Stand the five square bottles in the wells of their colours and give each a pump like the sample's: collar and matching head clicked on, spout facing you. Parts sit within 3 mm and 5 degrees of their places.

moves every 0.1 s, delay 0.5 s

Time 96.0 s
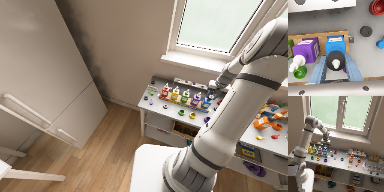C551 R613654370500600501593500464033e575532313

hold
R500508500
R500503500
R500499500
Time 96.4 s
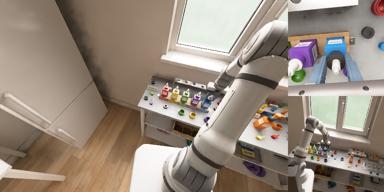C551 R613657371500600501593500463033e576534316

R500495500
R500494500
hold
hold
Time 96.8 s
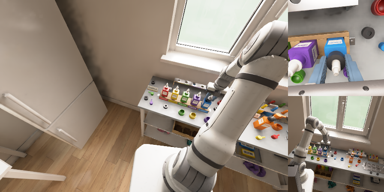C551 R613658370500600501593500463033e576534315

hold
R500503500
R500505500
R500504500
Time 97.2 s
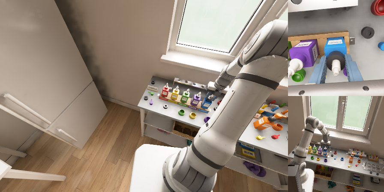C551 R613656370500600501593500464033e575533314

hold
hold
R500500500500500500521
hold
